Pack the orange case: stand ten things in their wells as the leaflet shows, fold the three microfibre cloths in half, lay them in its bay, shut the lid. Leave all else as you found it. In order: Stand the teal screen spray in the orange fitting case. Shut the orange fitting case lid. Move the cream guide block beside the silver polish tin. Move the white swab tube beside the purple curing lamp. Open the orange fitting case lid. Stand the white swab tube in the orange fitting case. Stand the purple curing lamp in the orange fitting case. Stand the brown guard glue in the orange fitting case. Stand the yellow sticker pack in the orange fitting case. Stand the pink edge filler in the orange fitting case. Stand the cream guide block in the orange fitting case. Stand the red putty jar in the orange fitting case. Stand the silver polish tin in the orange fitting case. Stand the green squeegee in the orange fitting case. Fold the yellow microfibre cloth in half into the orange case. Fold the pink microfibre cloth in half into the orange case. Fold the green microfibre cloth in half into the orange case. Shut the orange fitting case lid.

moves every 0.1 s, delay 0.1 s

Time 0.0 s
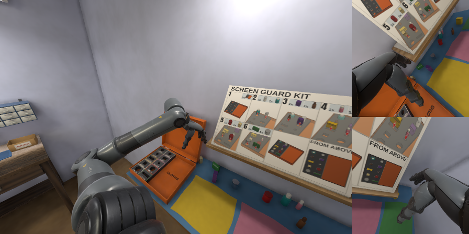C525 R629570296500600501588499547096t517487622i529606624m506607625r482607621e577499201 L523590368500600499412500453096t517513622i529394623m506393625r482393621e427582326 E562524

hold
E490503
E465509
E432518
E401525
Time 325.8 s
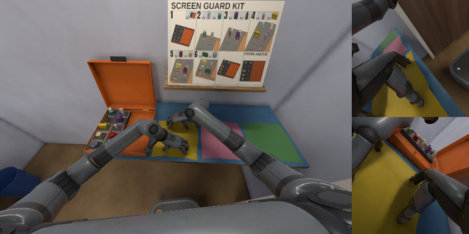C550 R503652356499600509400498509096t516486622i529604624m506606625r482607621e580609282 L499652316502600505400502509096t517514621i529394623m506394624r482393621e409607264 E495550

Rt501501501i500503499 Lm500498500
Ri500504499 L499503500500500501500
Rt501504501i500498500m500497499r500496500 Lt499495501i499508501m500503500r500504500
Rt501509502i499491501m500491500r501491500 Lt500491502i499514501m500509500r501509500
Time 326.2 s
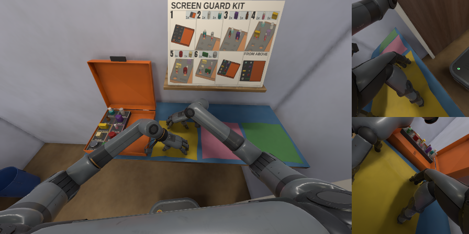C550 R503652356500600509400499509096t516487622i529605624m506606625r482607621e580609282 L499652316502600505400502509096t517513622i529394623m506394624r482393621e408607264 E495550

Rt501512502i499488501m500488500r501488500 Lt500488502i498516501m500513500r501512500
Rt500515502m500487501r501488500 Lt500485502i499508501m500513501r501512500
Rt500515501i499487500m500489500r501489500 L499504501t500485501i499508500m500512500r501511500
R501504501t500507501i500498501m500499500r500496500 Lt500494501i500505501m500501500r501506500
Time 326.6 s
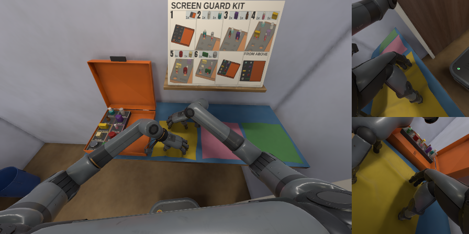C550 R503652356500600509400499509086t516494623i528597624m506596625r483595621e580609282 L499652316502600505400502509086t516507623i528405624m506403624r483405621e408607264 E495550

Rt501511501i500495501m500499500r500497500 Lt501492501i499508500m500502500r500505500
Rt501513501i499493501m500498500r500497500 Lt501488501i499510501m500502500r500504500
hold
hold
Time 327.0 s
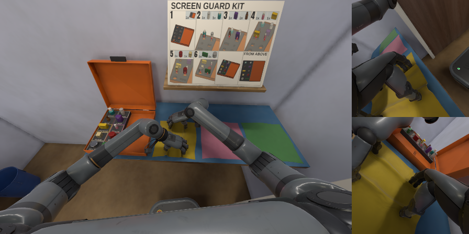C550 R503652357500600509400499509075t516500623i528593625m506591625r484588621e580608283 L499652316502600505400502509076t516501623i528409624m506408624r484413621e408607264 E495550

Rt501511501 Lt501489501i499509500m500502500r500502500
Rm500499500r500499500 Lm500502500
Lr500502500
Rt501510500 Lt501490500i499507500m500502500r500502500
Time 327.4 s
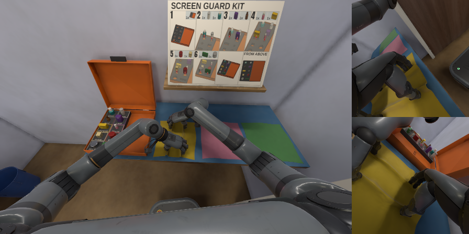C550 R503652357500600509400499509072t516502624i528592625m506589625r484587621e580608283 L499652316502600505400501509071t516498624i527412625m506410624r484415621e409607264 E495550

Li499507500
R500504500i500494500 L499504501t501490500
R500499501t501510500i499493500m500499500r500499500 L499499501t501490500i499508500m500502500r500502500
R500495501499500500500t501509500i499493500m500497500r500498500 L499495500t501490500i499508500m500503500r500503500
R500490501499500500500t501508500i500494500m500496500r500496500 L500490500t500492500i499507500m500505500r500505500
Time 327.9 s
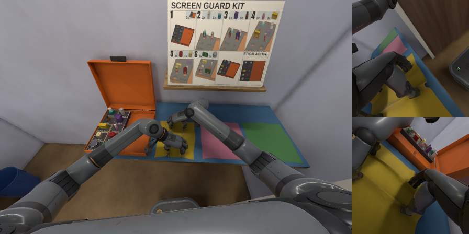C551 R503651356500600508400500509060t517510624i527587625m506588625r484586621e580608283 L499651316501600505400501509057t517489624i527419624m506412624r484418621e408607264 E495550

R500489500499500500500t500506500i500494500m500494500r501494500 L500489500t500493500i499506500m500506500r501506500
R500493499t500506500i500494500m500494500r501494500 L500493500500500501500t500494500i500506500m500506500r501506500
Rt500506499i500494499m500494499r501494500 Lt500494499i500506499m500506499r501506500
Rt500506499i500495499m500494499r501494500 L501500500t500494499i500506499m500506499r501506500
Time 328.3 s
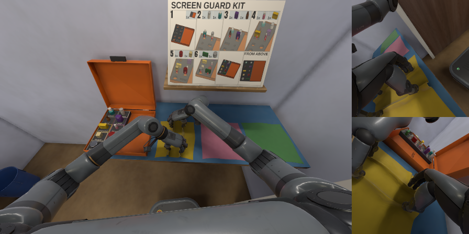C551 R503648356501600507400500509046t517518624i527580625m506582625r484580621e581607284 L499648316501600505400500509042t517481624i526426624m506419624r485424621e408606265 E495550

Rt500499500i500497500m500497500r500497500 Lt500502500i500499500m500500501r500502500
Rt500499501i500497501m500496501r500497500 Lt500502501m500504501r500499500
Ri500500501m500501501r500497500 Lt500500501i500499501m500500501r500502500
Rt500505500i500498500m500499500r500496500 Lt500494499i500503500m500502499
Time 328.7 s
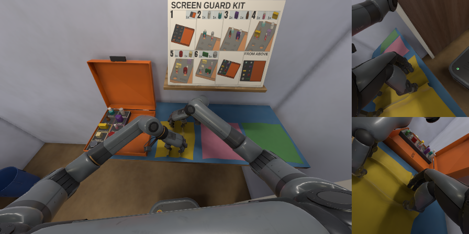C551 R503648356501600507400500509040t517519624i526576625m506577625r485575621e581607283 L499648316501600505400500509039t517480624i526427624m506423625r485427621e408606265 E495550

R500500500t500501500m500499500r500498500 Lt500491498i499506499m500501499r500504500
Rt500499500m500497500r500501500 Lt500502500i500498500m500502500r500496500
Rt500501500i500498500m500499500r500499500 Lt500502501i500499501m500500501r500500499
Rt500503500i500495500m500495500r500497500 Lt500502501i500499501m500504501r500501500
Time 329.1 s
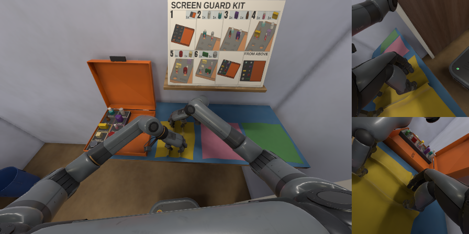C551 R503648356500600507400500509037t517521624i526574625m506575625r485573621e581607283 L499648316501600505400500509032t517476623i526430624m506425624r485429621e408606265 E495550

Rm500495500 Li500502500m500505500r500502500
Rt500500499i500499500m500498500 Lt500499500i500501500m500502500r500501500
Rt500505499i500498499m500499499r500496500 Lt500495499i500503499m500500499r500504500
Rt500501500i500499500m500498500r500501500 Lt500499500i500501500m500502500r500500501
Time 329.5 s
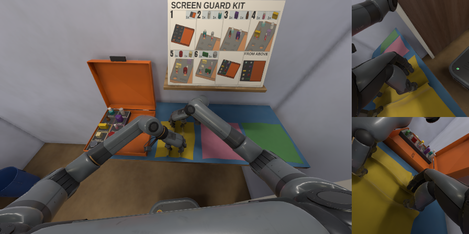C551 R503648356500600507400500509031t517523623i526571625m506572625r485570621e581607283 L499648316501600505400500509031t517476624i526430625m506428625r485430621e408606265 E495550

Rm500498500r500501500 Lr500499500
Lt500502500
Rt500499500
Lt500501500
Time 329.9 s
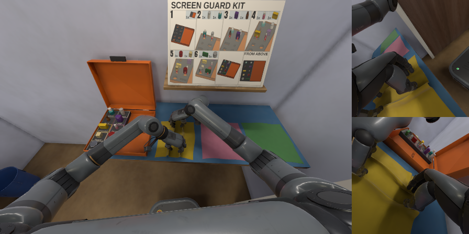C551 R503648356500600507400500509028t517525623i526569625m506570625r485570621e581607283 L499648316501600505400500509028t517476623i526431625m506430625r485430621e408606265 E495550

R500501500 L500501500
R500502500 L500502500
R500504500 L500503500
R501505500 L500505500
R501506500 L500506499
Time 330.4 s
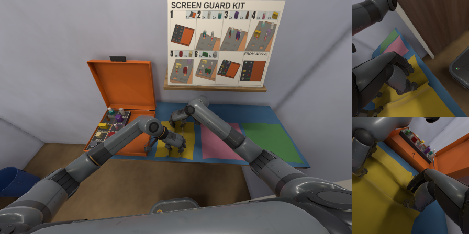C551 R503649356500600507400500509029t517524623i526569625m506570625r485570621e581608283 L499649316501600505400500509029t517476623i526431625m506430625r485430621e408606265 E495550

R501506500 L499506499
R501505499 L499506500
R501504500 L499506500i500499500
R500504500 L500506500500500501500
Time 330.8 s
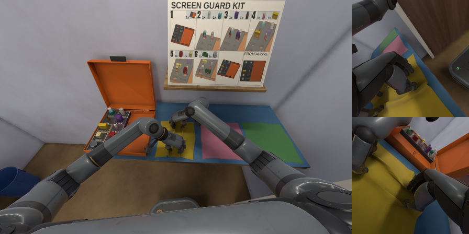C551 R504652356501600507400500509028t517524623i526569625m506570624r485570621e581608283 L499651316501600505400501509027t517476623i525433624m506432624r485430621e408607264 E495550

R501504500 L501504500i500497500
L500503500i500496501m500499500
L500503500i500495501
Ri500501500 Lm500498500
Li500494501
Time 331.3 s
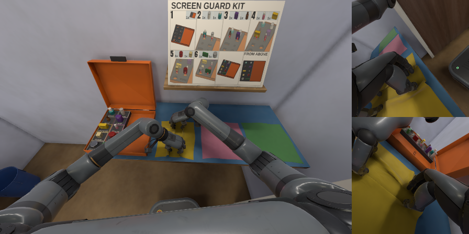C550 R504652356500600507400499509028t517524623i526569624m506569624r485570621e581608283 L499652316501600505400500509028t517476623i525433624m506430624r485430621e409607265 E495550

Rt500499500i500502500m500502500r500501500 Lt500502500i501492501m500497500r500499500
Rt500492500i501509500m500509500r499507500 Lt500508500i501485501m500491500r499493500
Rt500484500i502516500m500516500r499511500 Lt499516500i502478501m500484500r499488500
Rt500476500i502524500m500522500r499516500 Lt500523499i503472499m500477499r499484500
Rt500470498i503530498m500518500r498518500 Lt500523499i503465497m500473498r499485501
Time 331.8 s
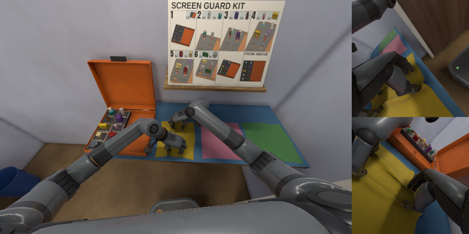C550 R504652356500600507400500509051t517514623i527580624m506584624r484580621e581608283 L499652316501600505400500509052t517487623i526422625m506416624r484419621e409607265 E495550

Rt500470497i503530497m500515500r499516500 Lt500522499i504464495m500477498r499485500
R501504501t500474495i502517497m500506500 Lt500512500i503474494m500489500
Rt500481496i500497501m500502500 L501502499t500503500r499494499
Rt500491497i499490502 Lt500495501i499507503m500502501r500501500
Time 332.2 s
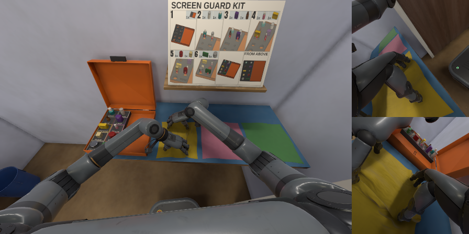C551 R503652356500600507400500509096t517486621i529607622m506595624r483596621e580608283 L499652316500600505400500509096t516507623i530386620m506396623r483405621e409607264 E495550

Rt500509503i499492503m500499501r500497500 Lt501488501i498518506m500505501
Rt500520505i499494502m500497501r500495500 Lt501482502i498521507m500508502
Rt500525505i499492502m500496500 Lt501481502i499517504m500508502
Rt500523503i499491501m500495500 Lt501485501m500507501r500501500
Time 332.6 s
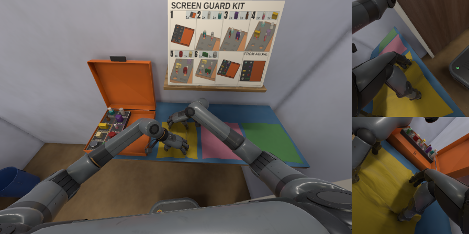C550 R503652356500600507400499509084t517494623i528597625m506594625r483592621e580608283 L499652316501600505400500509077t517495625i528402625m506402625r483406621e409607265 E495550

Rt500517502 Lt501492500i500507501m500503500r500501500
Rt500512501r500498500 L499504501t500497500i500504500r500502500
Rt501506500i500497500r500497500 Lt500500499r500503500
Rt501502500i500499500 Lt500501500i500503500r500503500
Rt501500500r500498500 Lt500502500i500502500
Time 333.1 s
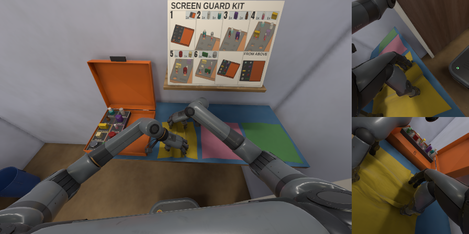C550 R504652356501600507400500509072t516503624i528593625m506590625r484589621e580608283 L499652316500600505400500509070t517492624i528405625m506405625r483409621e409607265 E495550

R500504500r500498500 Lt500502500m500501500r500502500
Rt501500500i500500499 Lt500503500
Rt501499500i500501500 Li500501500
Rm500501500 Lt500504499
hold
L498504501
Lr500502500
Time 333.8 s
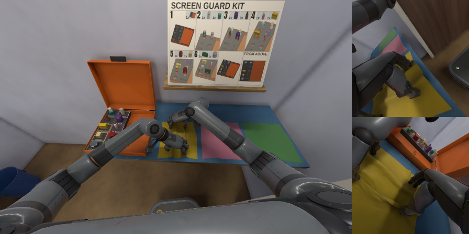C550 R503652356500600507400500509073t516502624i528592625m506591625r484587621e580608283 L499652316501600505400500509073t517495624i528405625m506405625r484410621e409607265 E495550

Rt500499499 Li500502500
hold
hold
Rm500499500r500499500
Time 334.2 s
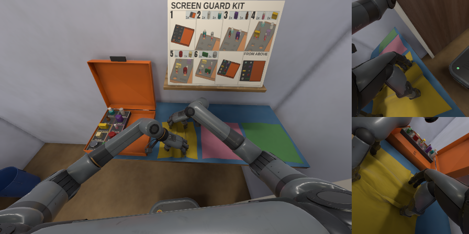C550 R503652356500600507400499509073t516502623i528593625m506591625r484587621e580608283 L499652316501600505400501509073t517495623i528405625m506406625r484411621e408607265 E495550

Ri500500499
hold
Rt501500501m500499500r500499500
Rt501501500i500499500m500498500r500498500
hold
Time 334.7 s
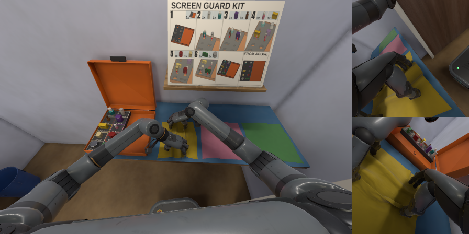C550 R504652356501600507400500509072t516502624i528593624m506589625r484585621e580608283 L499652316501600505400501509073t517495623i528405625m506406625r484411621e409607264 E495550

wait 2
Rt501502500i500498500m500499500r500499500
hold
R500501499500499499500 L499501501500499500500
R499498498m500498500r500499500 L500498501500498499500
R498495497500498499500t500502501i500497501 L502494500500498498500
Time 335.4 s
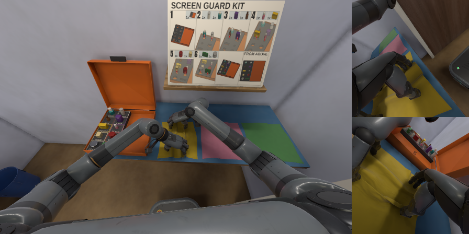C551 R503652356501600507400500508071t517503623i528592624m506588625r484584621e581608283 L499652316501600505400501509073t517495623i528406625m506406625r484411621e408607264 E495550

R498492497501498499500r500498500 L503491500500498498500t500503500i500502500m500502500r500496500
R499491497501498498500t500498500i500501500m500505500r499508500 L503491500500498498500t500507500i500498500m500498500r499492500
R499492497501497498500t500494500i501506500m500509500r499513500 L503491500500498498500
R499495499 L502494500500498498500
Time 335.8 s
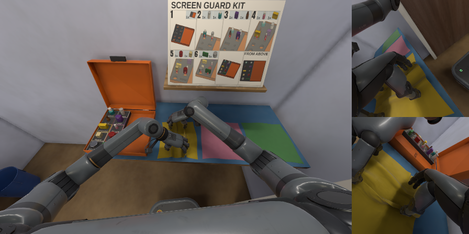C551 R503649355503600508400503505070t517503624i528591625m506589625r484587621e581607284 L501648316504600505400504506077t517500624i528406625m506406625r483406621e408607263 E495550

L501498500
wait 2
Rt500498500i500501500m500502500r500502500 Lt500501500i500499500m500499500r500499500
Rt500493499i501507500m500507500r499507500 Lt500506500i501493500m500493500r499494500
Rt500490498i501509499m500511500r499510500 Lt500510499i501492500m500489500r499492500
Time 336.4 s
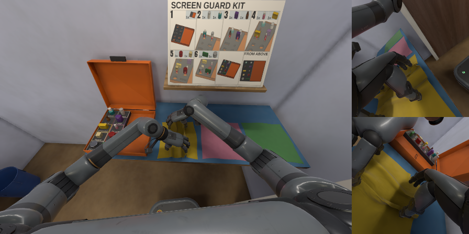C551 R503648354503600509400503504083t516497624i528597625m506597625r483597621e581607284 L501647316506600505400505504083t517503623i528404625m506404625r483403621e408607263 E495550

Ri501508499 Li501494499
Rr500505500 Li500496499r499494500
hold
hold
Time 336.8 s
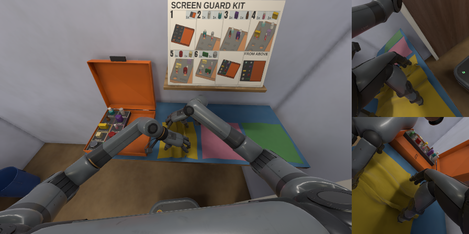C551 R503648354503600509400503504096t516488622i529606623m506607625r482607621e581607284 L501647316506600505400505504096t517512622i529396624m506393625r482394621e408607263 E495550

hold
hold
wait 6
R500501500 L500502500
R500503500 L500504500
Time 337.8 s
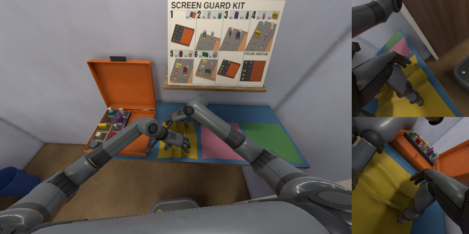C551 R503648354503600509400503504096t516487622i529606623m506607625r482607621e581607284 L501647316506600505400505504096t517512622i529394624m506393625r482393621e408607263 E495550

R500506499 L500507500
R500508499 L500509499
R500508500 L500508499
R500506500 L500507500
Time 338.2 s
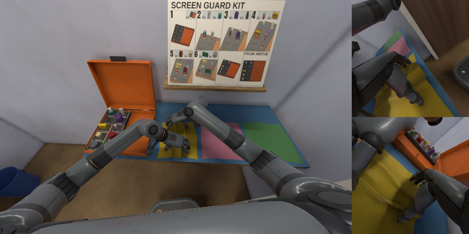C551 R503651354503600509400503504096t516487622i529606623m506607625r482607621e581607283 L501650316506600505400505504096t517512622i529394624m506393625r482393621e408608262 E495550

R500505500 L500505500
R500503500 L500503500
R500503500 L499503500
Lt501500500
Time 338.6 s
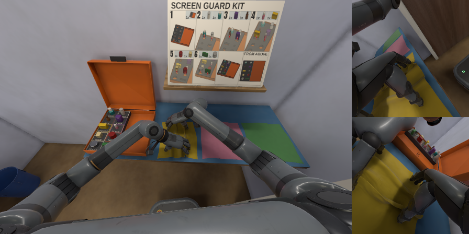C550 R502652355502600509400502504096t516487622i529606623m506607625r482607621e580608283 L501652316505600505400505504096t516513622i529394623m506393625r482393621e409608262 E495550

R498503501 L497503501
R496502501 L495502501
R495502501 L493502501t501500500
R493503502m500503500 L492502502
R492503502 L491502502
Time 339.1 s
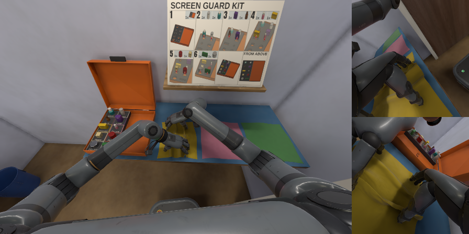C550 R501652355502600509400502504096t516487622i529606623m506604625r482607621e579608284 L500652316505600505400505504096t517511622i529394623m506393625r482393621e407608262 E495550

R491503502m500506499 L490503502t501503499
R491503502m500507499 L490503502
R490503502m500508499 L489503502t501505498
R490502503 L489503502
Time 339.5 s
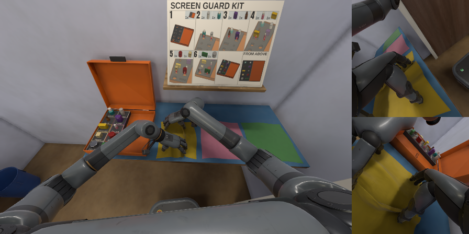C550 R498652356502600509400502504096t516487622i529606623m506604625r482607621e577608285 L496652317505600505400505504096t517509623i529394623m506393625r482393621e405607260 E495550

R491502502m500507499 L490503502
R493502502 L492503502
R494502501 L493502502t500502499
R496502501 L494502501
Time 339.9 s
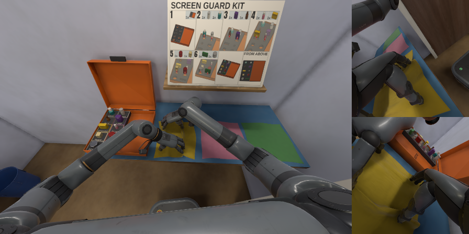C550 R495652356502600509400502504096t516487622i529606623m506608624r482607621e575608287 L494652317505600505400505504096t518511622i529394623m506393625r482393621e404607260 E495550

R497502501m500503500 L495502501t501500500
R497502501 Lt501500500
Lt501499501
Rm500503500
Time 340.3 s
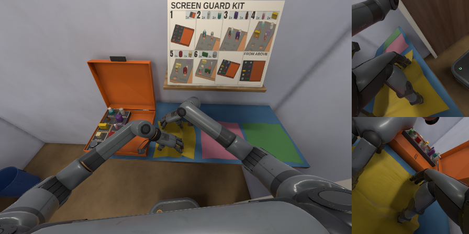C550 R494652356502600509400502504096t516487622i529606623m506608624r482607621e574608287 L492652317505600505400505504096t518509622i529394623m506393625r482393621e404606259 E495550

Rm500503500
Ri500499500
Ri500498500
Ri500497501m500503500 Lt500499500
Ri500496501 Lt500500499
Ri499495501
Ri499495501m500503499 Lt500499500
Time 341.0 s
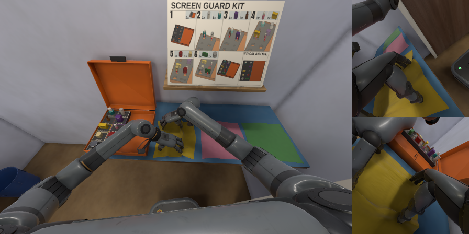C550 R494652356502600509400502504096t516487622i529604624m506607625r482607621e574608287 L492652317505600505400505504096t518508622i529394623m506393625r482393621e404606259 E495550

Ri499494502m500503499 Lt500499501
hold
Ri499494502
Ri499494501m500499500
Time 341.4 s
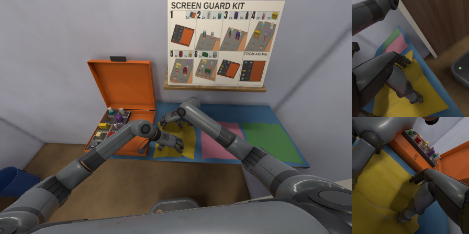C550 R494652356502600509400502504096t516487622i528600625m506610624r482607621e574608287 L492652317505600505400505504096t518508622i529394623m506393625r482393621e404606259 E495550

Rm500498500
Rm500497500
Ri499494501
Ri499493502 Lt500501499
Ri499492502
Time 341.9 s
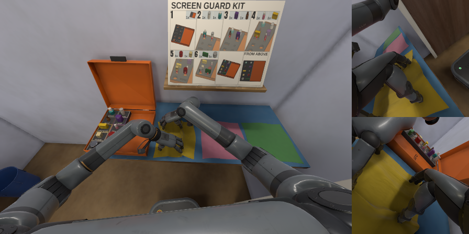C550 R494652356502600509400502504096t516487622i528599625m506607624r482607621e574608287 L492652317505600505400505504096t518507623i529394623m506393625r482393621e404606259 E495550

hold
Ri499493501
hold
Lt499500500
hold
Ri499491502
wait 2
Ri499494501
Ri500495500
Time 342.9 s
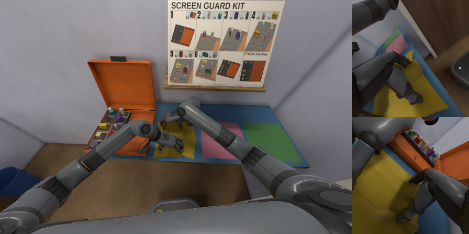C550 R494652356502600509400501504096t516487622i528597626m506607624r482607621e574608287 L492652317505600505400505504096t517508622i529394623m506393625r482393621e404606259 E495550

hold
Ri500496500
Ri499493502
Ri499492502
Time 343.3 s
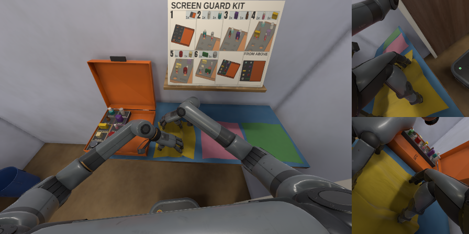C550 R494652356502600509400502504096t516487622i528598625m506607624r482607621e574608287 L492652317505600505400505504096t517508622i529394623m506393625r482393621e404606259 E495550

Ri499491502
Ri499495501
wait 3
Ri500496500 Lt500500501
hold
hold
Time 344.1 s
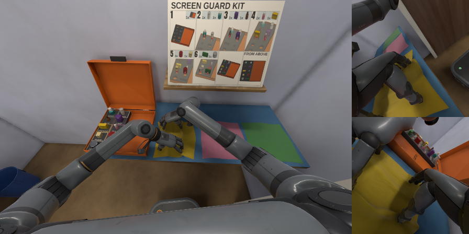C550 R494652356502600509400502504096t516487622i528597625m506607624r482607621e574608287 L492652317505600505400505504096t517508622i529394623m506393625r482393621e404606259 E495550

Ri499492502
hold
Ri499491502 Lt500501499
Ri499495501
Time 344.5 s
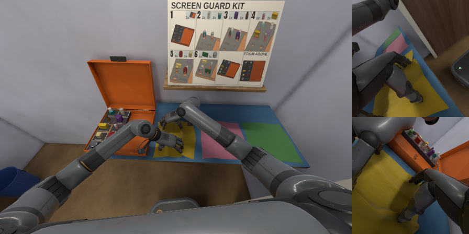C550 R494652356502600509400502504096t516487622i528597626m506607624r482607621e574608287 L492652317505600505400505504096t518507623i529394623m506393625r482393621e404606259 E495550

hold
hold
hold
Ri500496500
hold
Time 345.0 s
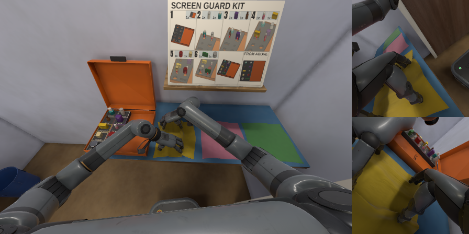C550 R494652356502600509400502504096t516487622i528597626m506607624r482607621e574608287 L492652317505600505400505504096t518508622i529394623m506393625r482393621e404606259 E495550

hold
Ri499493502
Ri499492502
R502502500i499491502 L499501500
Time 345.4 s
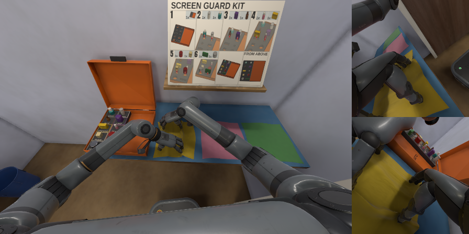C550 R494652356502600509400502504096t516487622i528597626m506607624r482607621e574608287 L492652317505600505400505504096t518508622i529394623m506393625r482393621e404606259 E495550

R502499499i499495501 L499497500
R502495497 L499493500
R502491495i500498500 L501489500t500502500
R502489495500500501500i501505499 L502488500500500501500t499504500
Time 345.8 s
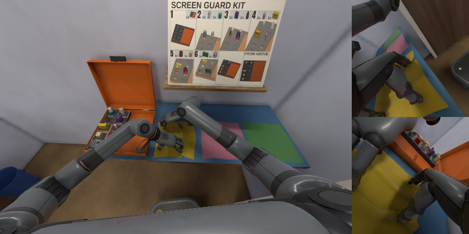C551 R494650354503600509400503504095t516487622i528592627m506607624r482607621e575607286 L492649317506600505400505504096t518509622i529394623m506393625r482393621e403606259 E495550

R505493495500500502500i501511497 L505492500500500502500t499504500
R509497496500500503500i501512497 L509497499500500503500
R515499496500500503500i501509498 L515499498500500504500t500501500
R519499497500500503500 L519499498500500504500
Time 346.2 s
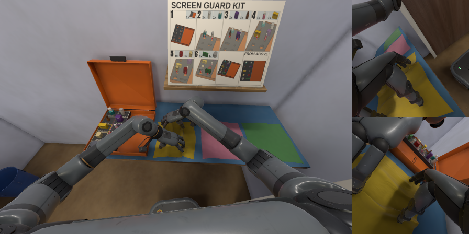C551 R498647353499600509400499504096t516487622i529605624m506607624r482607621e580608283 L496647317501600505400501504096t517513622i529394623m506393625r482393621e405605263 E495550

R519500497500500503500 L519499498500500503500
R517500498500500503500 L516499498500500502500
R512500498 L512500498500500502500
R509500500 L508500498
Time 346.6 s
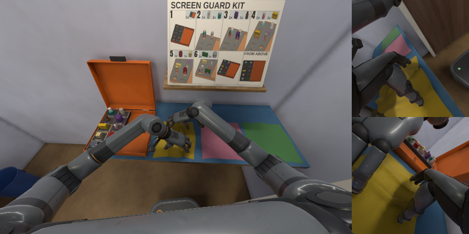C551 R504647352495599509400495504096t516487622i529606623m506607624r482607621e584608280 L502647316497600505400497504096t517513622i529394623m506393625r482393621e409605267 E495550

R504500500 L504500500
hold
L500500500
hold
hold
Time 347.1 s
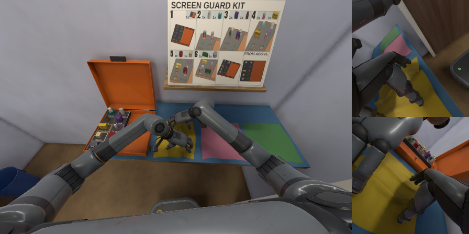C551 R506647352495599509400495504096t516487622i529606623m506607624r482607621e585608279 L504647316497600505400496504096t517513622i529394623m506393625r482393621e411605269 E495550

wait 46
R500502500 L500502500
R501504501 L501504500
R502507501 L502507499
R502508501 L502509499
